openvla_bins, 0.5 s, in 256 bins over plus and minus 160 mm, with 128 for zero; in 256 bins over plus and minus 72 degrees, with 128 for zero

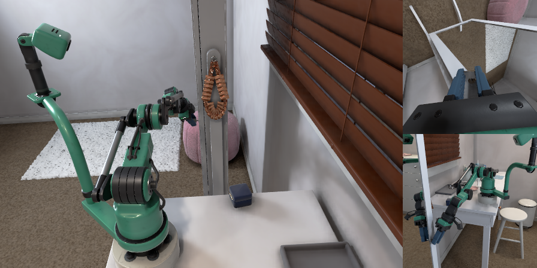R -32 -52 1148, 37 46 81, -5 -86 51, 18. Camera 579, -6 -85 -52

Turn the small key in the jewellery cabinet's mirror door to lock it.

128 128 127 124 128 128 111
